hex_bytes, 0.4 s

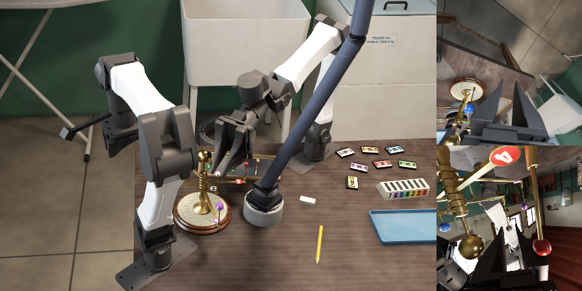R 34 760 932, -49 25 -83, 86 1 -51, 24. L -227 770 1011, 0 97 24, -41 -22 89, 24. Camera 946, 2 59 80, 100 -4 0

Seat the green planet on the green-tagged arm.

7AE7FC60F71E7E1868AE3800800800800800800AF4
